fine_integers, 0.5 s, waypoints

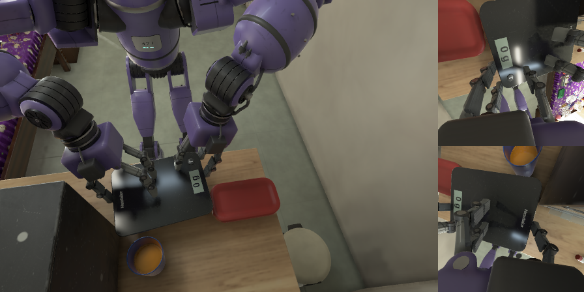R 573 -58 111, 25 28 -93, 9 -96 -26, 97. L 524 91 114, 8 -32 -95, 10 -94 32, 57. Camera 831 74 664, -52 14 -84, 18 98 5
57280,-5770,11131,-28395,-796,-3824,9696,52443,9082,11357,28094,1665,939,5666

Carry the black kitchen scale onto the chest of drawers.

57111,-6215,5510,-28231,-892,-3809,9499,52494,7627,5837,27922,1534,982,5490
